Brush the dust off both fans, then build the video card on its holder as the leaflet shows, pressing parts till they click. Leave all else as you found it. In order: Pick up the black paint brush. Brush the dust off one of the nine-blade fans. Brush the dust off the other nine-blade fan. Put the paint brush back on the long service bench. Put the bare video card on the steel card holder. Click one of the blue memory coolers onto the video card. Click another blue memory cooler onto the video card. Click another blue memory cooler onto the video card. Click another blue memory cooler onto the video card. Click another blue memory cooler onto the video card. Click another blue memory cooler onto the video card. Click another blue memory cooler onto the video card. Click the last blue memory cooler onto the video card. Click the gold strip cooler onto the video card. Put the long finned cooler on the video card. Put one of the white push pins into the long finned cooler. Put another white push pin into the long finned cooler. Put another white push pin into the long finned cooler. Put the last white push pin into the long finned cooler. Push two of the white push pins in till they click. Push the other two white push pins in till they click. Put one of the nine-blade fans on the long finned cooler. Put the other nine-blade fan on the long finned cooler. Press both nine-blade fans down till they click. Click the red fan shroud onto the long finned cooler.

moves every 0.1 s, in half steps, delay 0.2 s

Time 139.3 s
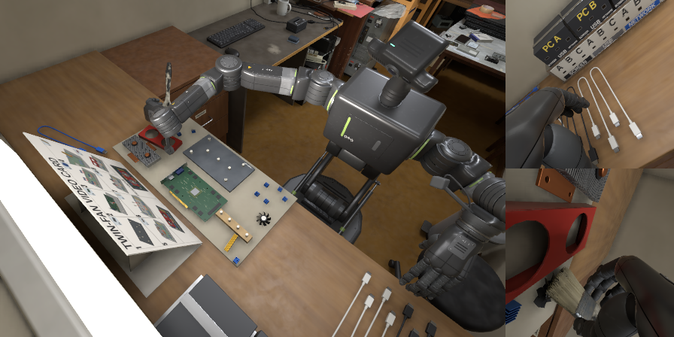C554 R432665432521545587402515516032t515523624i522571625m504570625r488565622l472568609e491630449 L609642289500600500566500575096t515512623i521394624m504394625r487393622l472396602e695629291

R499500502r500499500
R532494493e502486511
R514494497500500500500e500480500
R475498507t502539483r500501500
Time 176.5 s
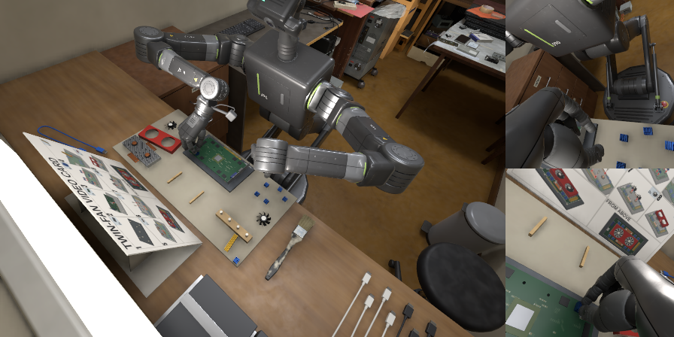C554 R465669389500600499428499430000t514541625i516554626m506544574r490540566l479539560e422616458 L525651359500600500486500401009t515471624i515437625m506456575r490460567l479461560e594611336

Rt503517494m500500497r500500497l501501497 L511548514500564500500
Rm500500497r500500497 L508570512500552500500e469524493
Rm500500497l500500498 L504572507499532499500
Rm500500497r500500497l500500498 L500556503500514500500
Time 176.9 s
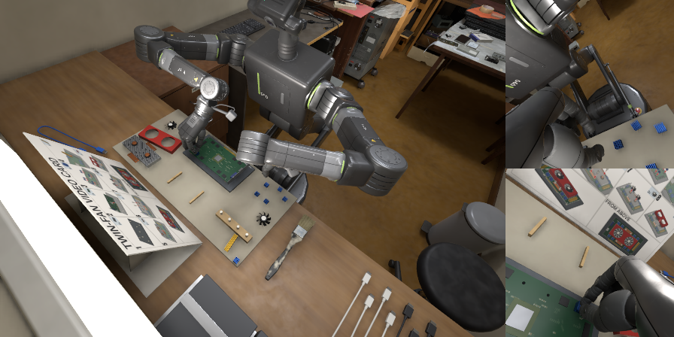C554 R465669389499600499428499430000t515542624i519552625m506544570r490540562l479539556e423616459 L527658362499600500442500418009t515471624i515436626m506456575r490460567l479461560e585613334

L500530500
Rm500500497r500501497l500501498 L500510500500500500500
hold
hold
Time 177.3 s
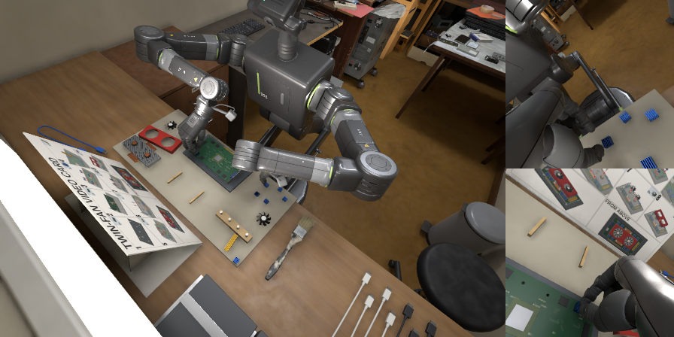C554 R465669389500600499428499430000t515542624i519551625m506544567r490540559l479540554e422616459 L527668363500600500434500425009t515471624i515436626m506456575r490460567l479461560e582617333

Rm500501498r500501498l500501498
hold
hold
Rm500500499r499501499 L499498496
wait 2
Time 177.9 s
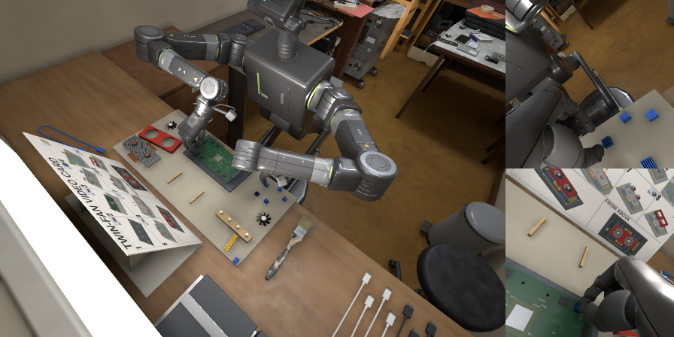C554 R465669389500600499428499430000t515542624i519551625m506545564r490542556l478541551e422616459 L527668363500600500434500425009t515471624i515436626m506456575r490460567l479461560e582617333

L500498500
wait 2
R501510501 L500516500
R501496501i500486494r500501500 L501532501t500497500i501504500
R501486501t501509496i499491496m500500502r500500502l500500501 L501540501t500494500i501506500
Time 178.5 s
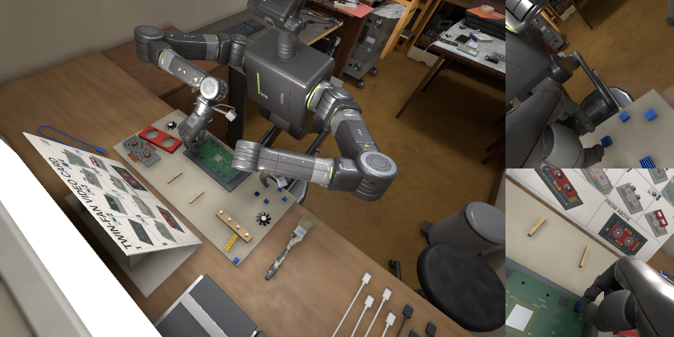C554 R465669389500600499428499430000t515542624i519552625m506545563r490542556l478541551e422616459 L527668362500600500434499425009t515471624i515436626m506456575r490460567l479461560e582617333

R500474503500498500500t500497499i498502499m500499507r500499506l501498505 L503536503i501506500e499512499
R500462511499492501500t501488500i498512500m500499507r501497506 L503522506500500500500t500495500i501506500
R496458523500482500500t501488500r500498507l501498507 L501510504t500499500i500502500
R490470539500464500500m500500502r500499505 Lt501493498i501507498m500500499r500500499l500500499
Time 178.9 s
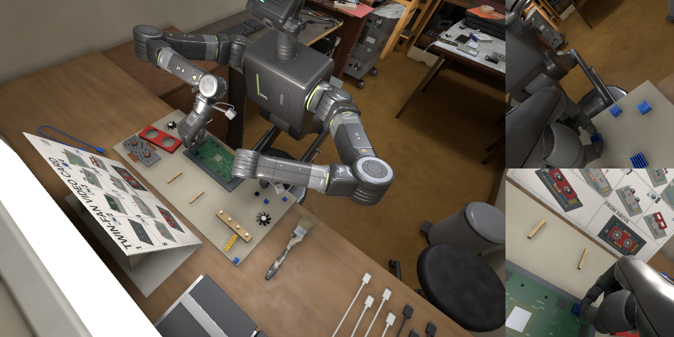C554 R465666389500600500429500430000t514541624i517553625m506544567r490542559l478540554e423614459 L527676362500600500434500425003t515467625i516441626m506456575r490460567l479461560e582620333

R486484555500446500500m500500502r500501503l500500503 Lt501486495i501511495m501500497r500500497l500500497
R482498566500434500500i500502500m500500502r500500502e472528631 Lt502482494i502515494l501500497
R481504570500428500500m500500502r500500501e482532644 L499502501m500500497r500500497
R482506572499426499500m500500502 L496484504i503516494m500500497r500500497l501499497
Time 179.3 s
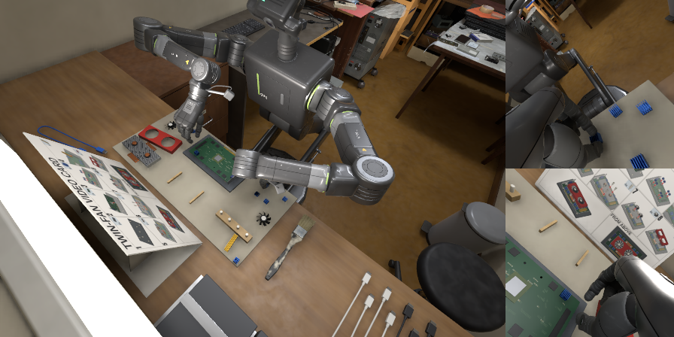C554 R463661398500600500452500412008t515530624i515563625m507544571r490540565l479539559e419614472 L528676362500600500434500425001t515466624i516443626m506456573r490460565l478461558e582620333

R482506572499428499500 L488464511m500500497r500500497
R482510569500430500500m500500502 L468450527m500500497r500500497
R484516565500432500500 L448450544m500500497r500500497l500500498e439468508
R487524548500450500500 L432462556
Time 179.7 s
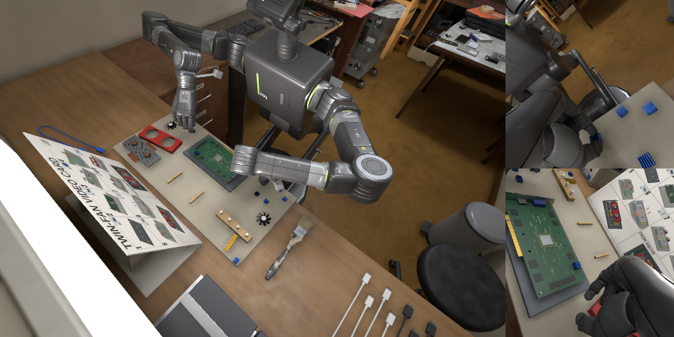C554 R460662410500600500493500400009t515530624i515564625m507544573r490540566l479539559e417621500 L526673363500600500434500425001t515465624i516443626m506456570r490460562l479460555e581619333

R492528529500470500500 L427474560m500500497r500499497l500500498
R498522513 L427488560
R501508504500496500500 L436500555m500500497l500499498e423494520
L455512540
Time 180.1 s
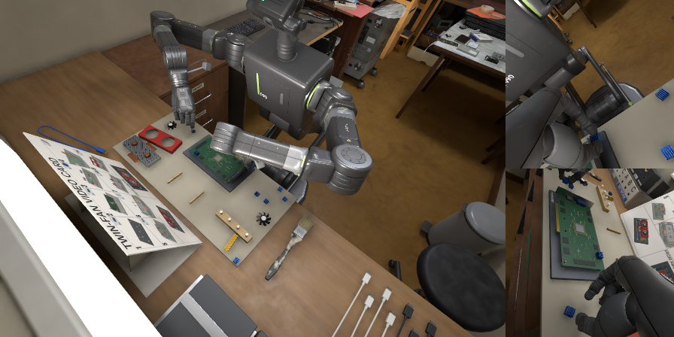C554 R457667420500600499530499405009t515530624i515564625m507544575r490540566l479539559e420627515 L512665375500600500434500425001t515465624i517443626m506456566r490460558l479460553e567614335

L477518522m500499498r499499499
L494516508
hold
Lm500500499r500498499
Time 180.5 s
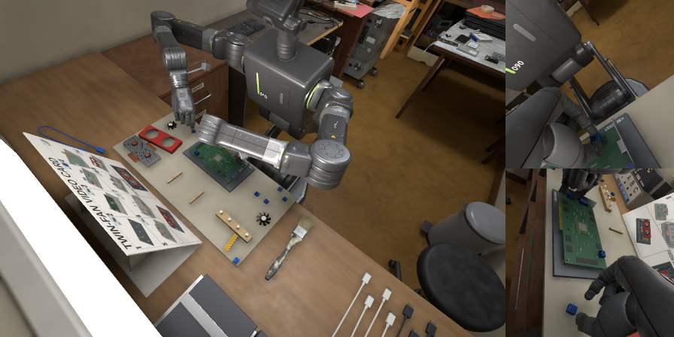C554 R457668421500600499530499405009t515530624i515564625m507544575r490540566l479539559e421627516 L503667382500600500434500425001t515465624i517443626m506455564r490459557l478459551e555614338

hold
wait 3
R504498499 L506500500
hold
hold
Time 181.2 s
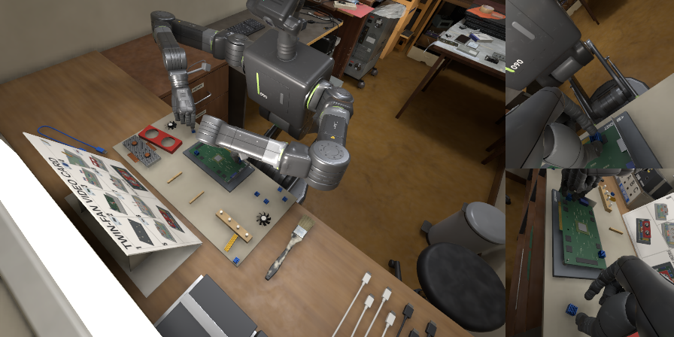C554 R457668421500600499530499405009t515530624i515564625m507544575r490540566l479539559e421627516 L503668382500600500434500425001t515465624i517443626m507455563r490457556l478459551e555615338

hold
L503498500500492500500
L503500500500488500500
L503504500500490500500
L503508500
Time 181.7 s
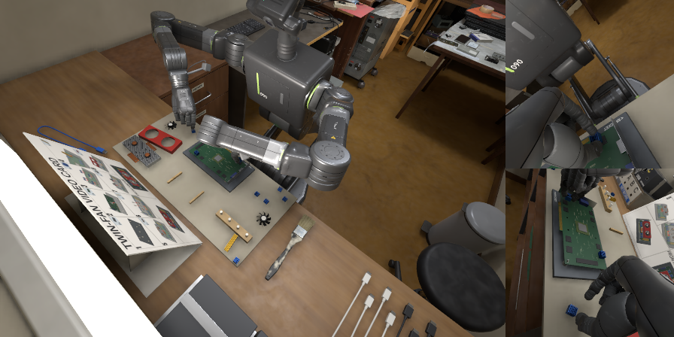C554 R457668421500600499530499405009t515530624i515564625m507544575r490540566l479539559e420627516 L504668382500600500434500424001t515465624i517443626m507455563r490457556l478459551e555615338

L503510500
L503508500
L503506500
L503506500t502487496i501512496
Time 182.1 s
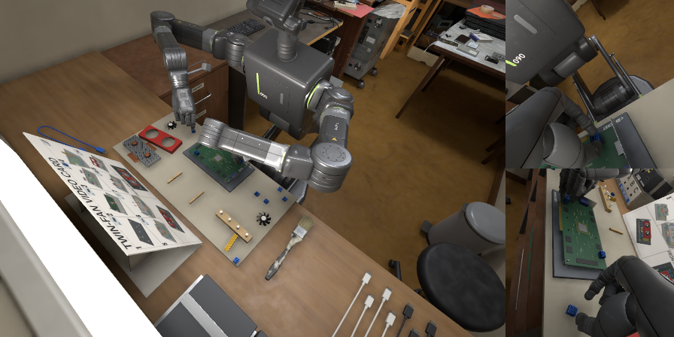C554 R457668420500600499530499405009t515530624i515564625m507544575r490540566l479539559e420627516 L504669382500600500439500421001t515465624i517443626m507455563r490457556l478459551e556616337

L503502500t501496499i501504499
Lt500501500i500499500
L501498501t500501500
L501496501t500502500i500498500
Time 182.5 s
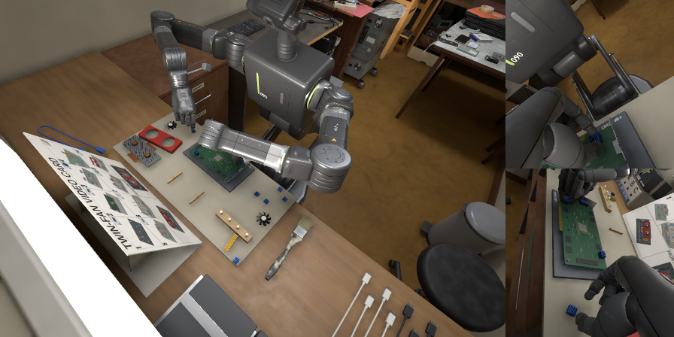C554 R457668421500600499530499405009t515530624i515564625m507544575r490540566l479539559e420627516 L504671382500600500439500421001t515465624i516443626m507455563r490457556l478459551e556617337

L501486499t500502500i500498500
R503498500 L501476499t500504500i500496500e500484503
L501480499t500503500i499496500m500500501r500500501l500500501
Lt500501500m500501505r500502504l500500503
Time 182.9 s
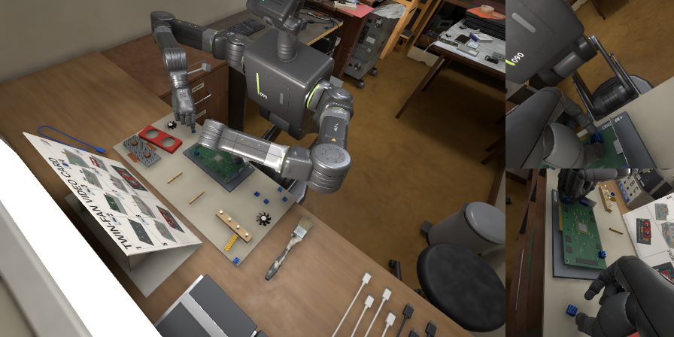C554 R457668420500600499530499405009t515530624i515564625m507544575r490540566l479539559e420627516 L504670382500600500439500421005t515468625i517440626m507455563r490457556l478459551e556616337

Lm500501504r500501503l500501503
Lt500496500i500504500m500501510r500502509l501502508
Lt500494500i500507500l501502506
Lt500494500
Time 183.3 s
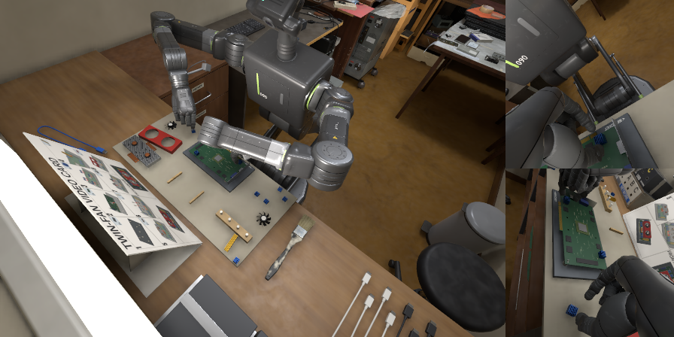C554 R457668421500600499530499405009t515530624i515564625m507544575r490540566l479539559e420627516 L504667382500600500439500421009t515471625i516436626m507456565r490458558l478459553e556615338

Lt500495500i501507500
Lt500495500i501507500
Lt500495500i501506499
Lt500495500
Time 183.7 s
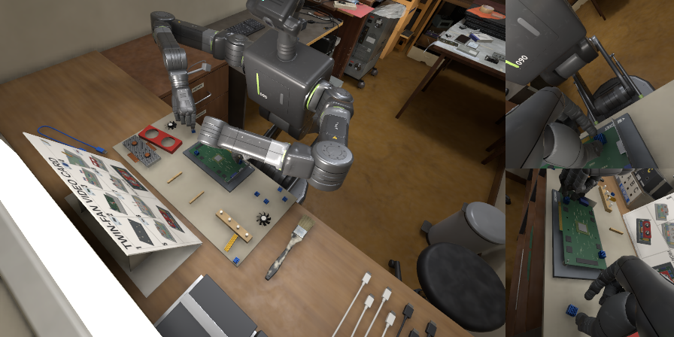C554 R457668420500600499530499405009t515530624i515564625m507544575r490540566l479539559e420627516 L504667382500600500439500421000t515464625i516443626m507456574r490460566l479461559e556615338

L503502500t500498499i500503499
L503506500t500496499
L503510500i500499500
L503514500t500494499i500501500
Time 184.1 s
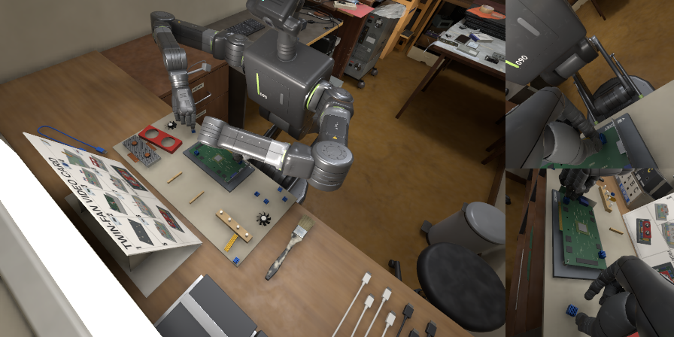C554 R457668420500600499530499405009t515530624i515564625m507544575r490540566l479539559e420627516 L504668382500600500439500421000t515462625i517450625m507456574r490460566l479461559e556615338

L503520500t501489497i502510497m500500498r500500498l500500498
L501524499m500500497r500500497
L501524499t501489497i502512496m500500497l501500497
Lt501488496i502513495m500500497r500500497
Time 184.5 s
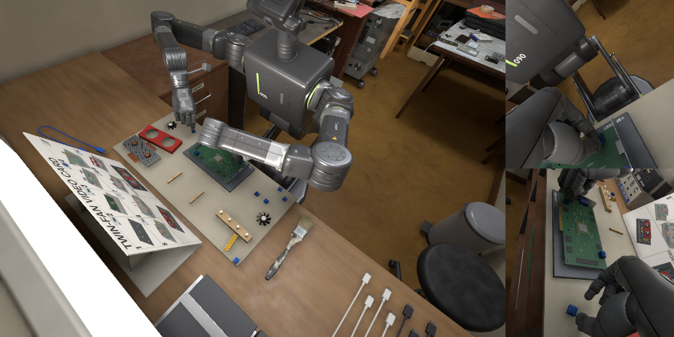C554 R457668421500600499530499405009t515530624i515564625m507544575r490540566l479539559e420627516 L504669382500600500439500421000t515461625i517449625m507456574r490460566l479461559e556616338

Lt501486496i502514495m500500497r500500497l501499497
hold
Lt500484494i501515493m500500497r500500497
R503506497501496501500 L504516496t499483494i499516493m500500497l500499498
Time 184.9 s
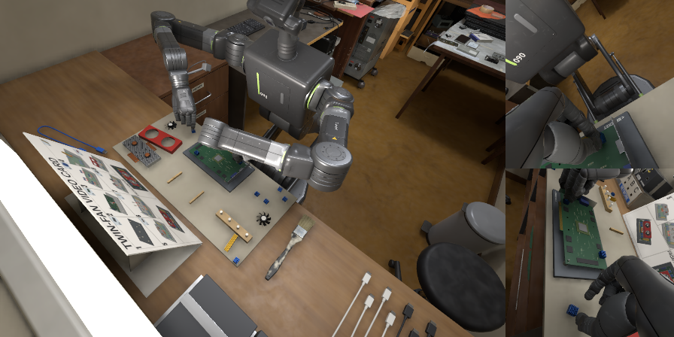C554 R457668421500600499530499405009t515530624i515564625m507544575r490540566l479539559e420627515 L503669382500600500439500421000t516460625i519450625m507456569r490460562l479461556e556616338

R503522497501490501500 L504502496t500483493i500518492m500500497r500499498
R501536499503490500500t500504500i500496500 L500490500t502486495i503516494m500500499l500500499e501490501
R501540499500494500500 L501480499t501496498i499504498m500500503r500500502l500500502
R503530500500496500500 L506470497t501508500i498491500m500500506r500502504l500500503
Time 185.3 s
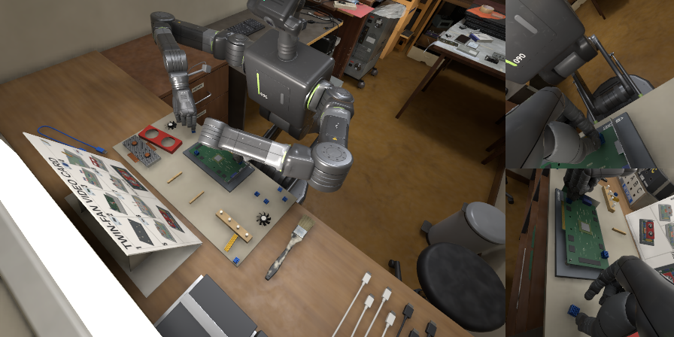C554 R457670420500600500533500406009t515530624i515564625m507544575r490540566l479539559e420628515 L504669382500600500439500421000t515459625i518450625m507456566r490460559l479459553e556616338

R504516502t500503500i501496500 L510462490t501511499i498483501m500500506r500501506l500501503
Rt500503500i501496500 L521466472500502500500t501510500i499487500m500500506
R504506502 L531480446500504500500m500500502r500499503l500500502e540496490
Rt500501499i500497499 L543494426500504500500m500500502l500500502e553504486
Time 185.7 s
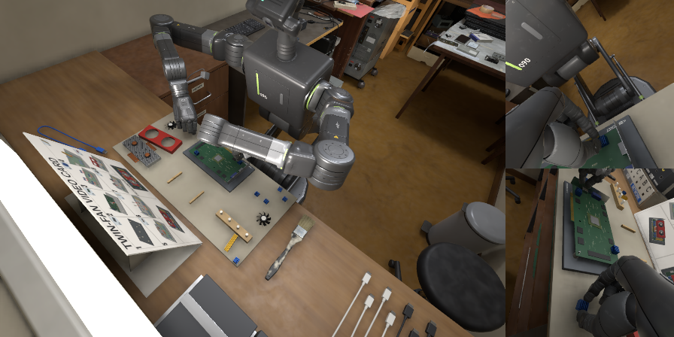C554 R457676420500600500537500407004t515533624i516561625m507544575r490540566l479539559e420630515 L504664381500600500439500421000t515464624i516443625m507456571r490461563l479460556e557613338

R503504503t500507498i501492497m500500498r500500498l500500499 L551502414500504500500e558506486
R504492502503502500500t501513495i502487495m500500497r500500497l501500497 L551510414500506500500i499500500e557512488
R506470497501506501500t501514495i502485494 L549518418500506500500l500500501e548516490
R511452476500522500500t501514495i502486495m500500497r500500497 L540524435
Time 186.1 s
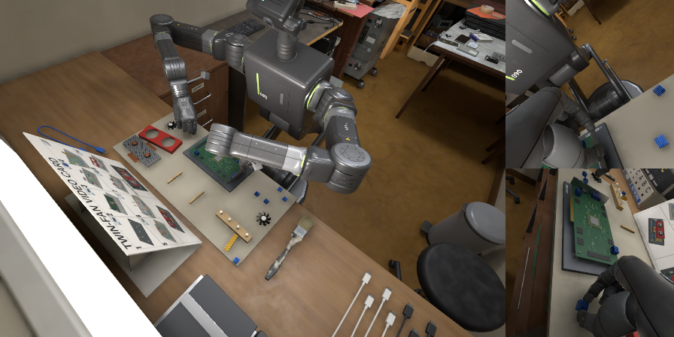C554 R457676420500600500537500407003t515534624i516559625m507544574r490540566l479539559e420630515 L512662367500600500437500422009t515471624i516436625m507456574r490460566l478460558e567613335

R521448450500544500500m500500497r500500497l501501497e482466432 L527528458499502499500
R528460430501562501500m500500497e478460395 L513524479499502499500l501501501
R531474419501570501500t502513496m500500497r500500497e483458368 L504512493
R532482415499574501500m500500497r500501497l500500498
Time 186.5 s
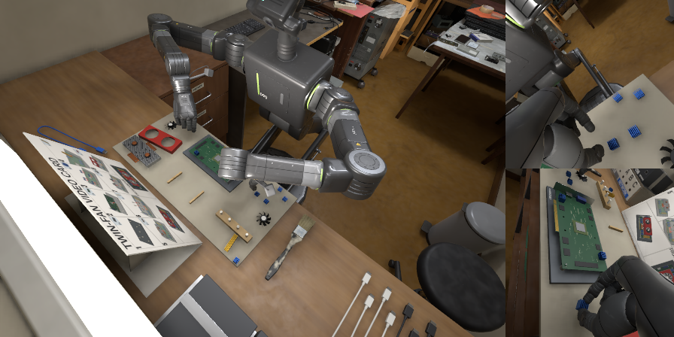C554 R459669415500600500522500402001t515535623i516558625m507544570r490540562l479539556e418626508 L519666354500600501435500424009t515471624i515436625m507456574r490460566l478460559e576617334

R534486416497576500500
R534490419497574500500m500500497r500501497l500500498
R531496422499572501500
R525506436499558501500e543480377
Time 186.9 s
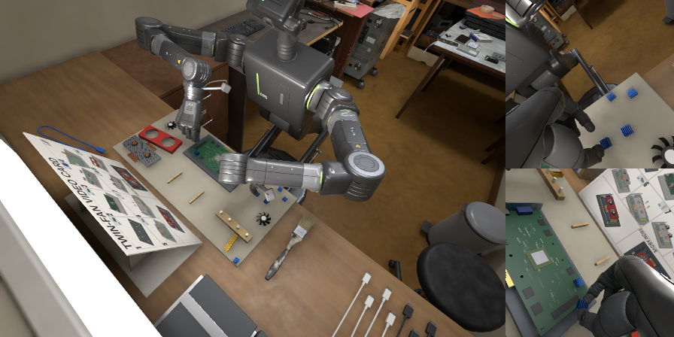C554 R465665399500600501473501404001t515535624i516558625m507544567r490541559l479540553e417618480 L520668353500600500434500425009t515471624i515436625m507456574r491460566l479461560e576617333

R517518459500538500500m500500497r499501499l500501499
R509520483500520500500
R503512497
Rm500501499r500502499l500501500 L500498503
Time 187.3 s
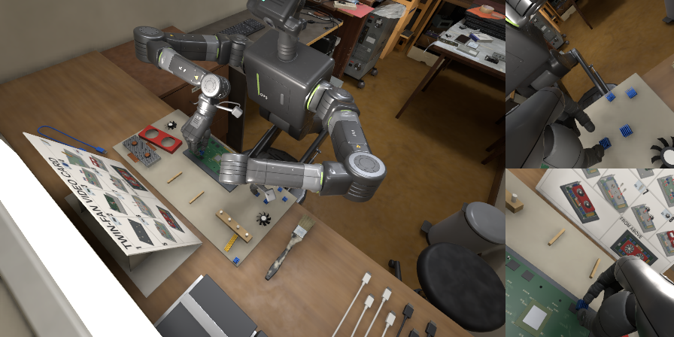C554 R470666385500600500437500422001t515535624i516558625m507544565r490541557l479540552e424614455 L520668353500600500434500425009t515471624i515436625m507456574r491460566l479461560e576617334

hold
R501500501
hold
hold
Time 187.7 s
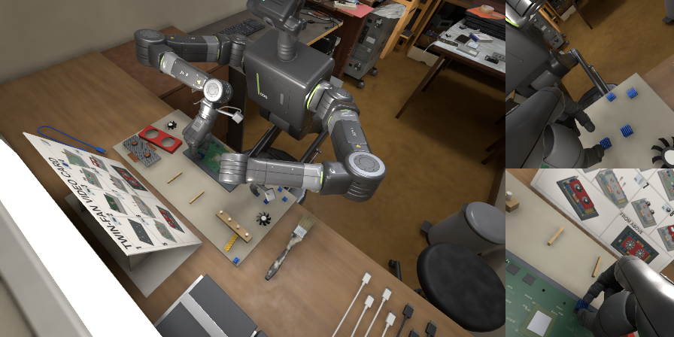C554 R470668385500600500435500424001t515535624i516558625m507545562r490543556l478542551e425615453 L520668353500600500434500425009t515471624i515436625m507456574r491460566l479461560e576617334

R500498503 L500498503
R498498504 L498498504
hold
hold
hold
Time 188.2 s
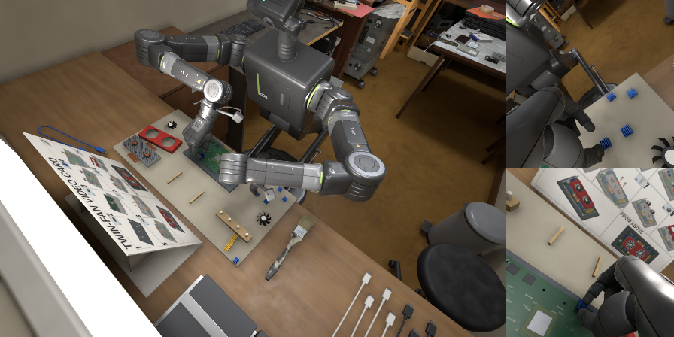C554 R470668385500600500435500424001t515535624i516558625m507545562r490543556l478542551e425615453 L520668353500600500434500425009t515471624i515436625m507456574r491460566l479461560e576617334

R497498506500510500500
R494500508500516500500
R497504506497514500500
R498508504
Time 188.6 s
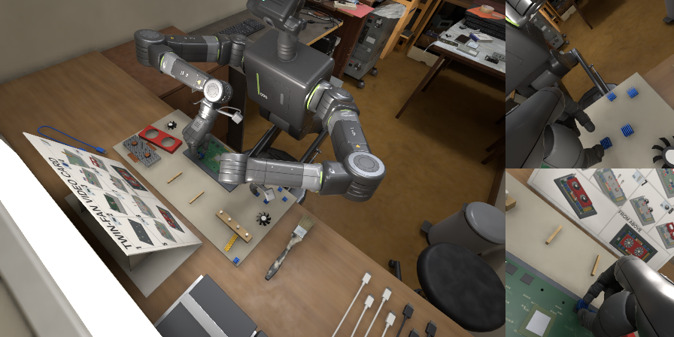C554 R470668385500600501432500427001t515535624i516558625m507545562r490543556l478542551e425615453 L520668353500600500434500425009t515471624i515436625m507456574r491460566l479461560e576617334

R500510503500502500500
R500508503
R501506501
R501504501t501510497i502490497
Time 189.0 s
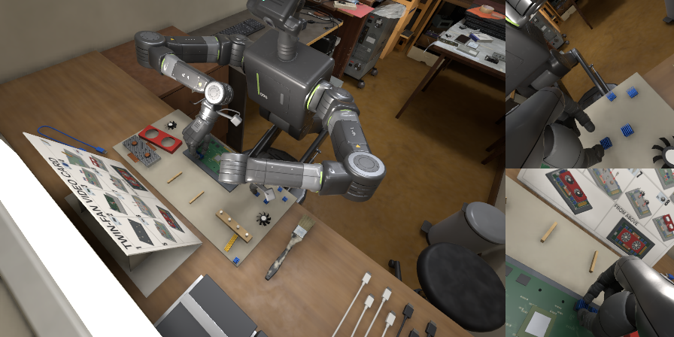C554 R469670386500600500429500430001t515535624i516558625m507545562r490543556l478542551e425616453 L520668353500600500434500425009t515471624i515436625m507456574r491460566l479461560e576617334

Rt500504499i500497499
Rt500499500i500501500
R501498501t500499500i500501500
R501496501t500498500i500502500
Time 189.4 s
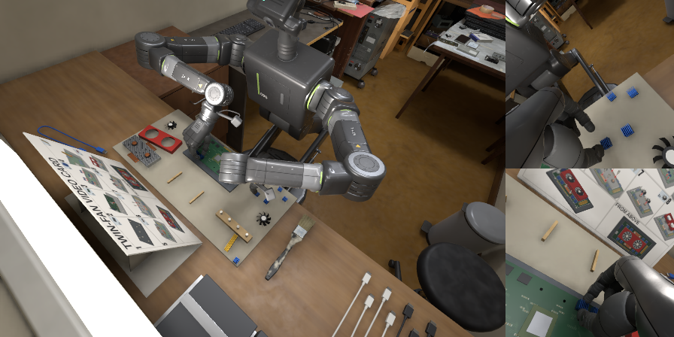C554 R469671386500600500428500430002t515535624i516559625m507545562r490543556l478542551e425617452 L520668353500600500434500425009t515471624i515436625m507456574r491460566l479461560e576617334

R501484501t500498500
R503476500
R503480500i499501500m500500502r500499501l500499501
Rt500499500i499502500m500497504r500500503l500500503
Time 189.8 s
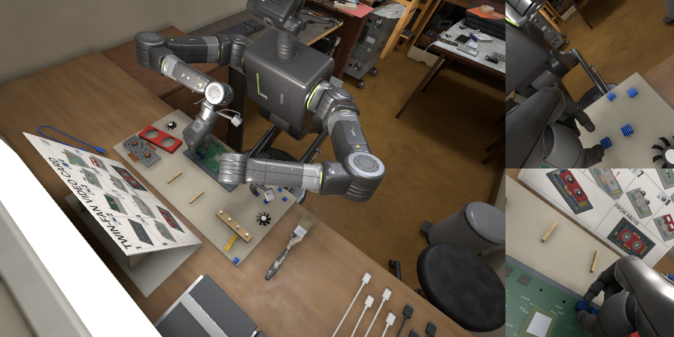C554 R469669385500600500429500430006t515532624i516561625m507545562r490543556l478542551e425617452 L520668353500600500434500425009t515471624i515436625m507456574r491460566l479461560e576617334

Rt500499500m499499505r500499505l500499503
Rt500501500i500498500m499499510r500498509l501498508
Rt500504500i500496500l501498506
hold
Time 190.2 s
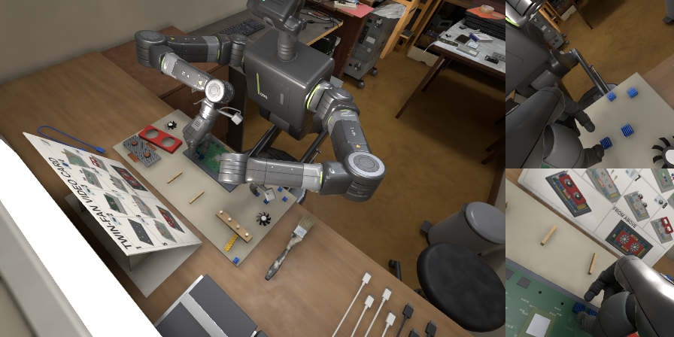C554 R470668385500600500429500430006t515531624i515562625m507543566r490543559l478541553e425615452 L520668353500600500434500425009t515471624i515436625m507456574r491460566l479461560e576617334

Ri501495500
Rt500503500i501496500
Ri501496500
Rt500503500i500495500
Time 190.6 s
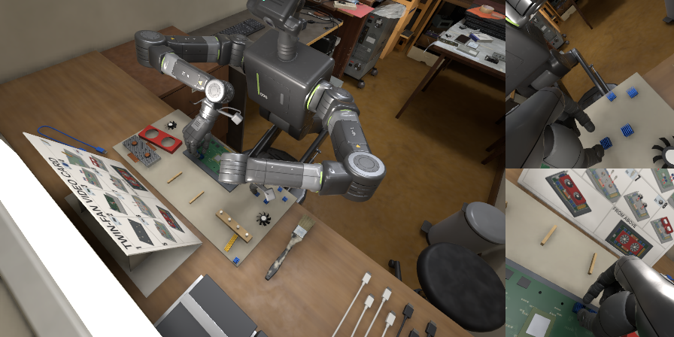C554 R470668385500600500429500430001t515535624i516558625m506543574r490541566l479539559e425615452 L520668353500600500434500425009t515471624i515436625m507456574r491460566l479461560e576617334

Rt500503500
Rt500503501i500496500
Rt500503501
Rt500504500
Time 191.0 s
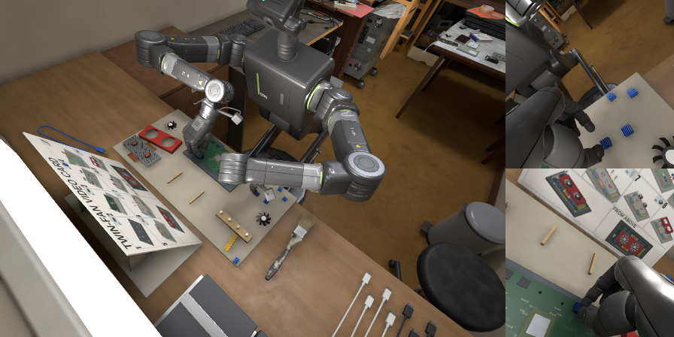C554 R470668385500600500429500430000t515538624i516553626m506543574r490541566l479539559e425615452 L520668353500600500434500425009t515471624i515436625m507456574r491460566l479461560e576617334

R501502501i501496499
R501506501t501509497i502490497m500500499r500500499l500500499
R501510501t500505498i501494498m500500497r500500497l500500497
R500514503t500507497i501492497
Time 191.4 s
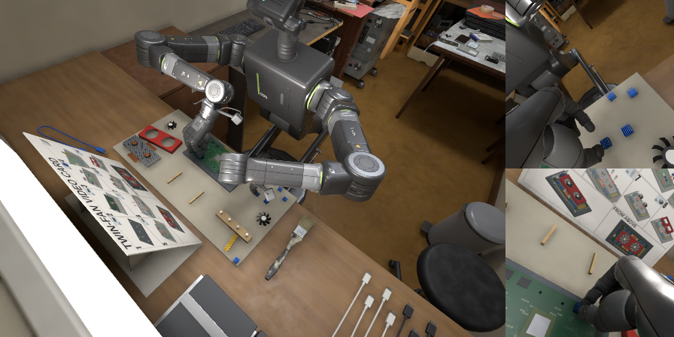C554 R470668385500600500429500430000t515540625i516552626m506543574r490541566l479539559e425616452 L520668353500600500434500425009t515471624i515436625m507456574r491460566l479461560e576617334

R500520503t501513495i502487495m500500497r500500497
R500526503t502517494i503483493m500500497r500500497l501501498e499508499
R500526503m500500497l501501498
Rm500500497r500500497l501501498
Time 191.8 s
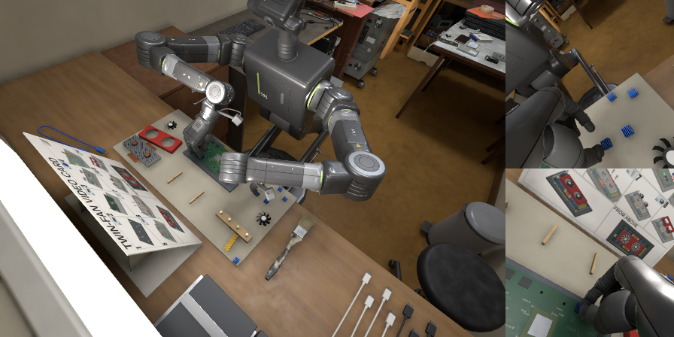C554 R470669385500600499429499430000t515540624i517551625m506544571r490541563l478539557e425617452 L520668353500600500434500425009t515471624i515436625m507456574r491460566l479461560e576617334

Rm500500497l500501498
Rm500500497r500501497l500500498
hold
R498516504m500500497r500501498l500501498 L497504500
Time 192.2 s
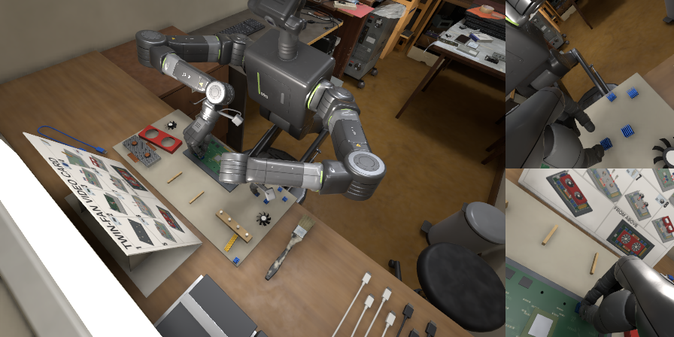C554 R470669385500600499428499430000t514541624i517550625m506544567r490541559l479541554e425616452 L520668353500600500434500425009t515471624i515436625m507456574r491460566l479461560e575617334

R498502504 L496520498
R498490504t502513495i503486494m500501499l500500499 L496534498t500495500i501505500
R501480504t501504498i501497498m500500504r500499502l500500501 L499536501499500501500
R501470504t500492500i498510501m500501508r500499507l500499504 L501526504t500495500
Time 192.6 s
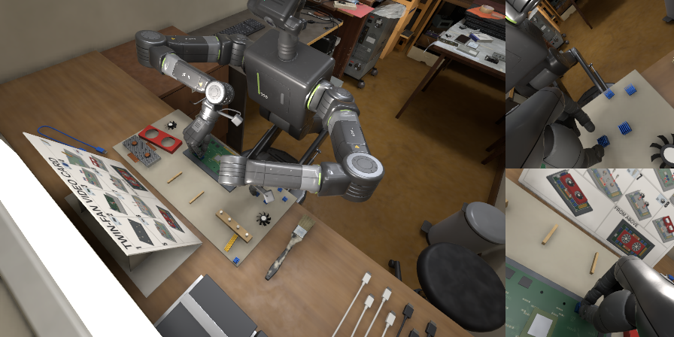C554 R470669385500600500429500430000t515541624i517551625m506544564r490542557l478541552e425616452 L519670353500600500434500425009t515471624i515436625m507456574r491460566l479461560e575619333

R503464506t500488500i496514500m500501508r500499506l501498507 L501512504t500496500i500501500
R500466503i498512500m500500506 L500504503t500498499i500502499
R500472500i498507500m500500502r500500502 L500504503t500492497i501508497m500500498r500500499l500499498
R500482500m500500501r500500502l500500502 Lt501486495i502514495m500500497r500500497l500500497
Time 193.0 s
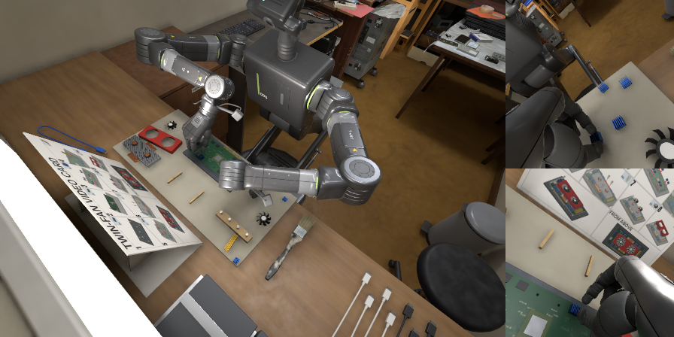C554 R470663385500600500429500430004t515533624i517560626m506545571r490540563l479539557e426613452 L519676353500600500434499425003t515466625i516440625m507456574r491460566l479461560e575621333

Rm500499501 Lt501485495i502514495l501500497
Rr500500502 L498490504t501485495m500500497r500500497l501500497
L494470505m500500497r499500497
Rm500500501 L476454515m500500497l500500498e474478505
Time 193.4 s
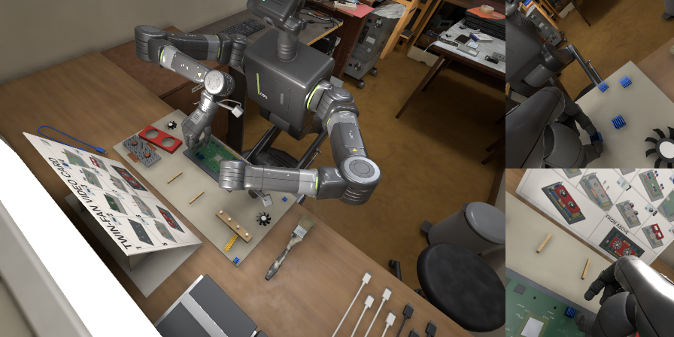C554 R470661385500600500429500430010t515529624i515564626m506544573r490540565l479539559e426611453 L519676353500600499434499425001t516466624i516443624m507456572r491460563l479461557e575621333

L450448528m500500497r500500497l500500498e447468511
L428456537
L414466543m500500497r500499497l500499498
L412482547e409492526
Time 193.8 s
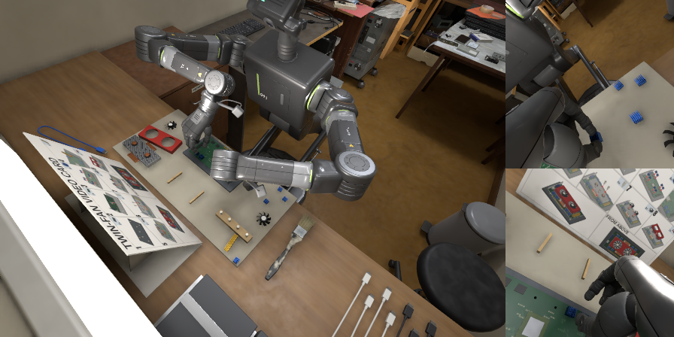C554 R470661385500600500429500430010t515529624i515564626m506543574r490540566l479539560e426612453 L512668356500600500434499425001t515465624i516443624m507456568r490460560l479461554e570617334

L414492546m500500497l500499498e410496530
L432504536e428502526
L457516524m500499498r500499499l500499499
L483518511
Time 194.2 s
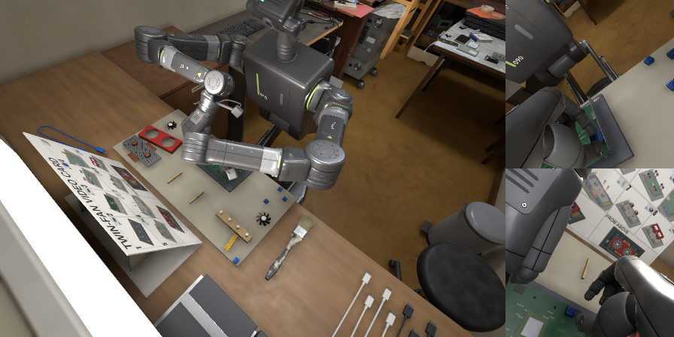C554 R470661385500600500429500430010t515529624i515564626m506544574r490540566l479539560e426612453 L495665365500600500434500425001t515465624i516443624m507456565r490459558l479460552e552615339

L496510504
Lm500500499r500499499l500499499
hold
hold
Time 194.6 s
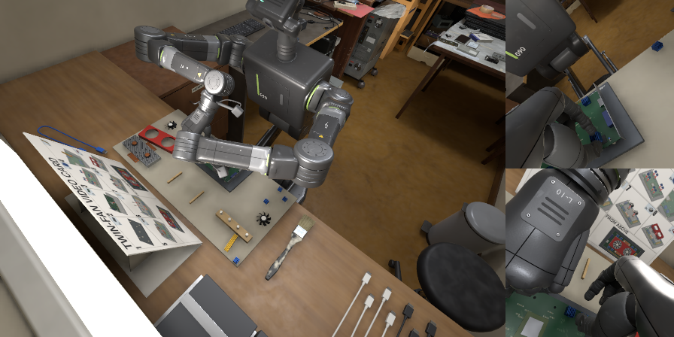C554 R470661385500600500429500430010t515529624i515564626m506544574r490540566l479539560e426612453 L491668367500600500434500425001t515465624i516443624m507455564r490458557l478459551e546617341

L501498501500496500500
L503500503500494500500
L504504502
L504508502500498500500
L501510501
